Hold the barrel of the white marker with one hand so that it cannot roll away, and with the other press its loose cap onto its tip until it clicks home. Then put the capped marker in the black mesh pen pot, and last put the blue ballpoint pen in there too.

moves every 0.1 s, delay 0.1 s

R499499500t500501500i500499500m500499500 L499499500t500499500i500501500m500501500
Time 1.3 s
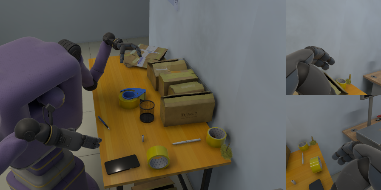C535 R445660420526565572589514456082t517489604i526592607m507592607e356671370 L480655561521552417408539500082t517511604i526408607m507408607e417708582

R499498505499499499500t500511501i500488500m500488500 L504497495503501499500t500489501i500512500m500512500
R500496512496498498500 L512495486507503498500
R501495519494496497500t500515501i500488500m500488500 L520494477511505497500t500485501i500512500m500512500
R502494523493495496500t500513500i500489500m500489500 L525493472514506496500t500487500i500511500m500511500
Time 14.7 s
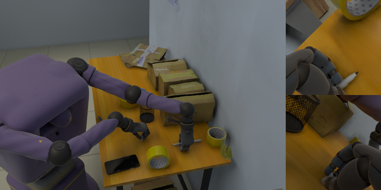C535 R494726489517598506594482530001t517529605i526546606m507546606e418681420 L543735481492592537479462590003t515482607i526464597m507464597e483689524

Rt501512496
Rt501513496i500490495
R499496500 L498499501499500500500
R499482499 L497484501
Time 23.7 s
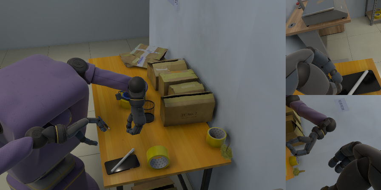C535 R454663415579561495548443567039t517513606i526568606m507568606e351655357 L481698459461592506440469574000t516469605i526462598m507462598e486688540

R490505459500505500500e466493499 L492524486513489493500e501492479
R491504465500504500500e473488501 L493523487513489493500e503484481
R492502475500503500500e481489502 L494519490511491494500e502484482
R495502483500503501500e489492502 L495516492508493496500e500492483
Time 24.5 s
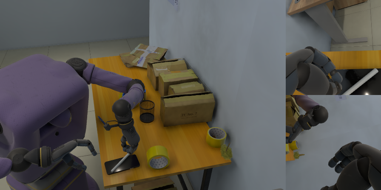C535 R450665399578562490553444564039t517513606i526568606m507568606e337650357 L478711452469593521423463552000t516469605i526462598m507462598e486681527

R499499502
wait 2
L499499501
R500499502
R500499503 L499499502
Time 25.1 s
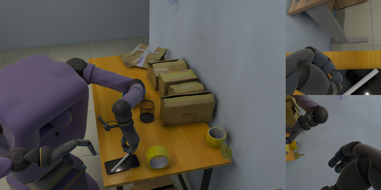C535 R450665399578562490553444564039t517513606i526568606m507568606e337650357 L478711452469593521423463552000t516469605i526462598m507462598e486681527

hold
hold
hold
Lt501516501
Lt501527501
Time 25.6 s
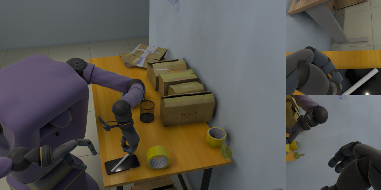C535 R450665400578562490553444564039t517513606i526568606m507568606e337650357 L478711452469593521423463552000t516470605i526463598m507463598e486681527

Lt501528501
hold
hold
hold
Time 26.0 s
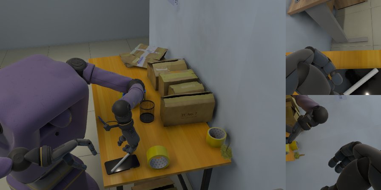C535 R450665400578562490553444564039t517513606i526568606m507568606e337650357 L478711452469593521423463552017t517498606i526465597m507465597e486681527

hold
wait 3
L495511497
L490524492500499500500
R500499501 L487532489
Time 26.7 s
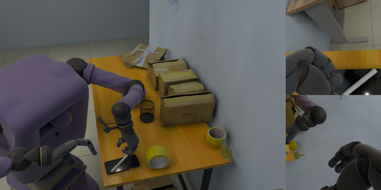C535 R450665400578562490553444564039t517513606i526568606m507568606e337650357 L476717450469593521423462552018t517498606i526465597m507465597e485684526

L487534489500499500500
L491530492
L495524496
L497518499
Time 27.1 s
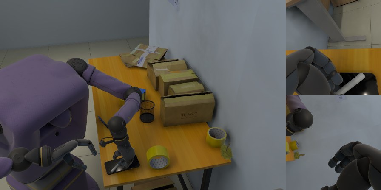C535 R450665399578562490553444564039t517513606i526568606m507568606e337650357 L472731446469593521423462551018t517498606i526465597m507465597e482691523

L499513500
L500507501
hold
hold
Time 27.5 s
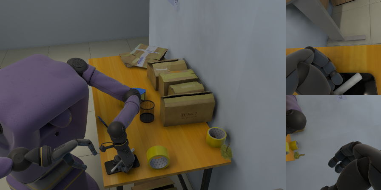C535 R450665399578562490553444564039t517513606i526568606m507568606e337650357 L472734446469593521423462551017t517498606i526466596m507466596e481693523

L499500501i500499501m500501500
L499502501
Li500498502
Li500496503m500500501
Li500494504m500498502
Li500493505
Lt500488499i500491505m500497503
Lt500476500i500490506m500496504
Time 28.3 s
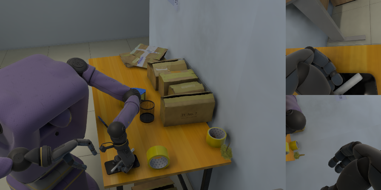C535 R450665400578562490553444564039t517513606i526568606m507568606e337650357 L472734446469593521423463551015t517497606i526466596m507466596e481693523

Li500489506
Lt500479498
Lt500476496
Lt499476495i500493504m500501501
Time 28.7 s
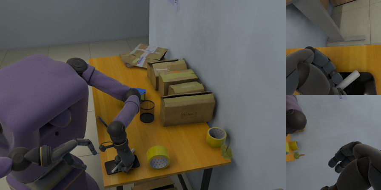C535 R450665400578562490553444564039t517513606i526568606m507568606e337650357 L472733446469593521423462551004t516483607i526463598m507463598e481692523

Lt499477495i500495503m500504499
Lt498478495i500498502m500507497
Li500501500m500510495
Lt498478495i500503499m500510495
Li500504498m500511494
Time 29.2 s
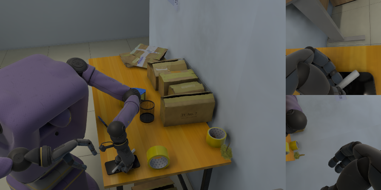C535 R450665399578562490553444564039t517513606i526568606m507568606e337650357 L472733446469593521423462551003t516482607i526463598m507463598e481692523

Li500505496m500511492
Lt498477495m500512491
hold
R499495502e501498500 L499500503e498500502
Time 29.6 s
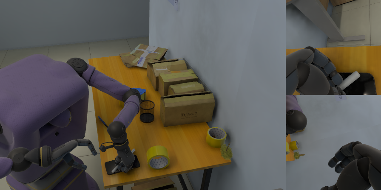C535 R450665399578562490553444564039t517513606i526568606m507568606e337650357 L472734446468593521423462551002t515484607i526466597m507466597e481692523

R499490502e500495501 L499495503e494499502
R498484502499500499500e500490502 L499487502499500499500e491495502
R498479502e500484503 L499480501e489489501
R498476502e500480504 L499476501e489484500
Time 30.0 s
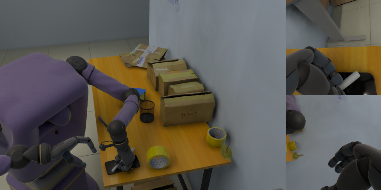C535 R450660400578561490552444564039t517513606i526568606m507568606e336646358 L472730446469593521423463552002t515484607i526466597m507466597e478690524

R499473502e500477504 L499472501e489482499
R500473501e501475504 L499472501e490482499
R500476501e501476504 L500476501e491482499
R499480501e500478504 L500481502e491482500
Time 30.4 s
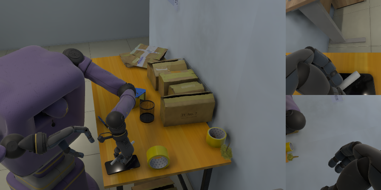C535 R450649400578561490552444564039t517513606i526568606m507568606e336635360 L471718446469593520423463552002t515484607i526466597m507466597e474682524

R499478501e500475504 L499478501e491481500
R499478502e501474505 L499478501e491480499
R500479502e501473505 L499479501e492480499
R500479501e501473505 L500478501e492481499
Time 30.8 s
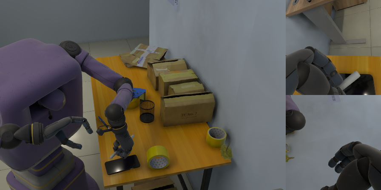C535 R450640400578561490552444564039t517513606i526568606m507568606e335624362 L472709447469593521423463552002t515484607i526466597m507466597e470673524

R500479501e501474504 L500479501e492482499
R500479501e501474504 L499479501e492481499
R499479502e501473505 L499479501e492480499
R499478501e501472505 L499478501e492480498
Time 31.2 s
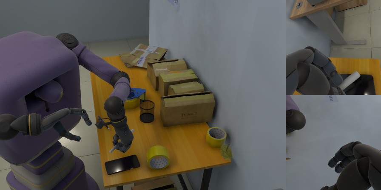C535 R450631400578561490552444564039t517513606i526568606m507568606e334613364 L472700446469593521423463552002t515484607i526466597m507466597e467665524

R500478501e501474504 L500478501e492481498
R500479502e502474504 L500479501e493481498
R500480501e502474504 L499480501e493482498
R500480501e502475504 L500480501e493482498
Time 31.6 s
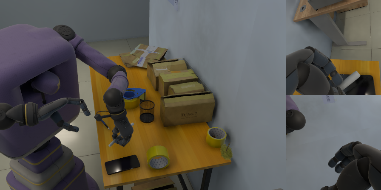C535 R450622400578561490552444564039t517513606i526568606m507568606e334601366 L472691446469593521423463552002t515484607i526466597m507466597e464656523

R500480502e502476504 L500480501e492483498
R500482501e502478503 L499482501500500501500e491484497
R500485501e502482502 L499485501e491485498
R500490501e502488501 L499490501e492491498
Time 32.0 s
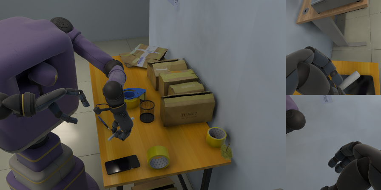C535 R450614399578561490552444564039t517513606i526568606m507568606e334592367 L472684446469593521423462551002t515484607i526466597m507466597e460649523

Re503494501 Le494499498
R500499501500500501500
hold
R499497502500500500500 L500497501
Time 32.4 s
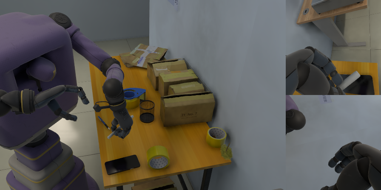C535 R451613399578562490553444564039t517513606i526568606m507568606e334589367 L472683446469593521423462551002t515484607i526466597m507466597e459649523

hold
L500497502
L503495510496497500500
L507491520492495500500
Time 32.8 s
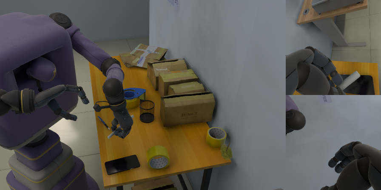C535 R450613399578562490553444564039t517513606i526568606m507568606e334589367 L472682447468593518422464551002t515484607i526466597m507466597e459650525

L511488528488493500500
L513486532486492500500
L513486534485491500500
L513486534485491500500
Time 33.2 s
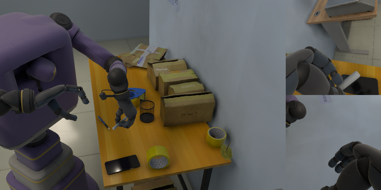C535 R450613399578562490553444564039t517513606i526568606m507568606e334589367 L477677458468595499417473549002t515484607i526466597m507466597e460655543

L513486534484491500500
L513487535484491500500
L513489535485491500500
L513491534485491500500e488501546
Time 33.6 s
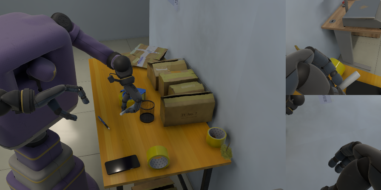C535 R450613400578562490553444564039t517513606i526568606m507568606e334589367 L482672472470591472411484542002t515484607i526466597m507466597e457658564

L513493533485491500500
L513496534485491500500
L512498534484491500500
L512500534484491500500
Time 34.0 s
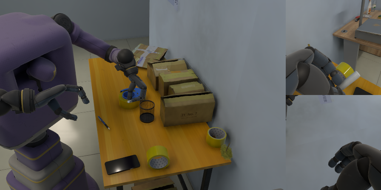C535 R451613400578562490553444564039t517513606i526568606m507568606e334589367 L488669486476582448406493532002t515484607i526466597m507466597e448658585

L512502534485490500500
L512504534485490500500
L512506533485491500500
L512508533485491500500
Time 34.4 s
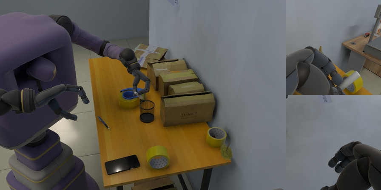C535 R451613400578562490553444564039t517513606i526568606m507568606e334589367 L494670500484567428402499520002t515484607i526466597m507466597e435657599

L512509533484491500500
L511510532484491499500e476498516
L511509531485491499500e482494515
L510508529487492500500e488491513
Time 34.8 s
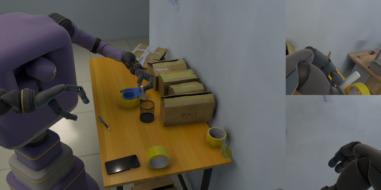C535 R451613400578562490553444564039t517513606i526568606m507568606e334589367 L500674515497545411400502505002t515484607i526466597m507466597e425656607

L508506524489493500500e496488511
L506504517492495499500e503484511
L502502509496497500500
hold
